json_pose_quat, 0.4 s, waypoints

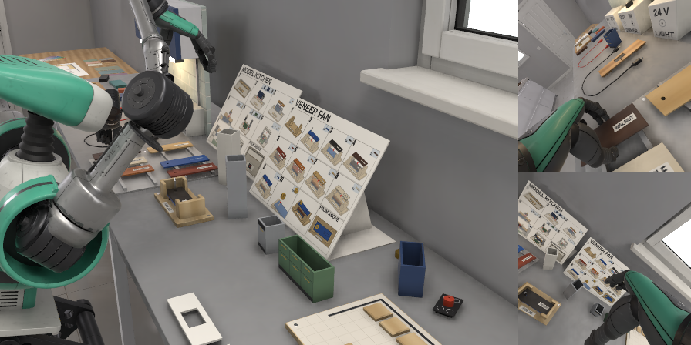R 428 50 405, 0 0 -100, 100 0 0, 96, tips 15 -12 123, 21 106 124, 4 106 125, -13 107 122, -28 104 102. L 377 630 28, 1 1 -100, -2 -100 -1, 48, tips 15 -14 125, 24 -77 126, 6 -77 126, -10 -40 66, -22 -40 59. Base. Camera 16 -1181 685, 40 83 -38, 90 -44 -1
{"right": {"position": [0.428, 0.050, 0.405], "rotation": [0.001, -0.707, -0.707, 0.002], "gripper": 0.096, "thumb": [0.015, -0.012, 0.123], "index": [0.021, 0.106, 0.124], "middle": [0.004, 0.106, 0.125], "ring": [-0.013, 0.107, 0.122], "little": [-0.028, 0.104, 0.102]}, "left": {"position": [0.377, 0.630, 0.028], "rotation": [0.007, -1.000, 0.012, -0.005], "gripper": 0.048, "thumb": [0.015, -0.014, 0.125], "index": [0.024, -0.077, 0.126], "middle": [0.006, -0.077, 0.126], "ring": [-0.010, -0.040, 0.066], "little": [-0.022, -0.040, 0.059]}, "base": [0.000, 0.000, 0.000]}

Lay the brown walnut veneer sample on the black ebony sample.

{"right": {"position": [0.428, 0.049, 0.405]}, "left": {"position": [0.387, 0.576, 0.087], "rotation": [0.008, -0.989, 0.149, -0.001], "gripper": 0.029, "thumb": [0.019, -0.059, 0.110], "index": [0.022, -0.055, 0.120], "middle": [0.005, -0.056, 0.118], "ring": [-0.010, -0.040, 0.061], "little": [-0.020, -0.040, 0.056]}}
